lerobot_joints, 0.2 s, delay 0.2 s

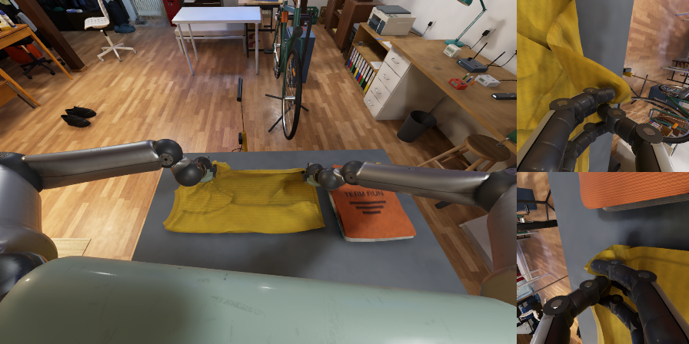R joints 71 45 -109 102 -22 -43 -65, 614 -184 59, 63 9 -77, -76 -11 -64, 0, tips 0 -3 143, 23 -4 143, 0 14 148, -23 -4 143. L joints 66 57 -89 123 -58 -58 -34, 541 248 145, 64 9 -77, 76 9 64, 0, tips 0 2 143, 23 4 143, 0 -14 149, -23 5 143. Torso joints 799. Base. Head 5 55. Camera 128 6 735, 57 5 -82, 9 -100 0
{"right_j1.pos": 71.4, "right_j2.pos": 45.2, "right_j3.pos": -109.3, "right_j4.pos": 101.6, "right_j5.pos": -21.9, "right_j6.pos": -43.1, "right_j7.pos": -65.3, "right_grip.pos": 0, "right_thumb_x.pos": 0.0, "right_thumb_y.pos": -2.6, "right_thumb_z.pos": 143.4, "right_index_x.pos": 23.0, "right_index_y.pos": -4.0, "right_index_z.pos": 142.7, "right_middle_x.pos": 0.0, "right_middle_y.pos": 14.2, "right_middle_z.pos": 148.2, "right_ring_x.pos": -23.0, "right_ring_y.pos": -3.8, "right_ring_z.pos": 143.1, "left_j1.pos": 66.0, "left_j2.pos": 56.9, "left_j3.pos": -89.2, "left_j4.pos": 122.9, "left_j5.pos": -58.1, "left_j6.pos": -58.3, "left_j7.pos": -33.7, "left_grip.pos": 0, "left_thumb_x.pos": 0.0, "left_thumb_y.pos": 2.1, "left_thumb_z.pos": 143.1, "left_index_x.pos": 23.0, "left_index_y.pos": 4.2, "left_index_z.pos": 143.0, "left_middle_x.pos": 0.0, "left_middle_y.pos": -14.1, "left_middle_z.pos": 149.1, "left_ring_x.pos": -23.0, "left_ring_y.pos": 5.0, "left_ring_z.pos": 143.0, "t1.pos": 798.9, "forward.pos": 0.0, "left.pos": 0.0, "turn_left.pos": 0.0, "pan.pos": 5.0, "tilt.pos": 54.9}

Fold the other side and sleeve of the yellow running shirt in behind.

{"right_j1.pos": 73.2, "right_j2.pos": 41.4, "right_j3.pos": -105.1, "right_j4.pos": 95.4, "right_j5.pos": -35.8, "right_j6.pos": -35.8, "right_j7.pos": -58.7, "right_grip.pos": 0, "right_thumb_x.pos": 0.0, "right_thumb_y.pos": 9.9, "right_thumb_z.pos": 136.3, "right_index_x.pos": 23.0, "right_index_y.pos": -4.4, "right_index_z.pos": 142.5, "right_middle_x.pos": 0.0, "right_middle_y.pos": 0.1, "right_middle_z.pos": 142.8, "right_ring_x.pos": -23.0, "right_ring_y.pos": -4.9, "right_ring_z.pos": 142.8, "left_j1.pos": 70.7, "left_j2.pos": 57.2, "left_j3.pos": -86.1, "left_j4.pos": 111.4, "left_j5.pos": -55.9, "left_j6.pos": -37.6, "left_j7.pos": -52.7, "left_grip.pos": 0, "left_thumb_x.pos": 0.0, "left_thumb_y.pos": -10.3, "left_thumb_z.pos": 135.6, "left_index_x.pos": 23.0, "left_index_y.pos": 4.7, "left_index_z.pos": 142.2, "left_middle_x.pos": 0.0, "left_middle_y.pos": 3.6, "left_middle_z.pos": 142.6, "left_ring_x.pos": -23.0, "left_ring_y.pos": 6.1, "left_ring_z.pos": 142.3, "t1.pos": 798.9, "forward.pos": 0.0, "left.pos": 0.1, "turn_left.pos": 0.0, "pan.pos": 5.0, "tilt.pos": 54.9}
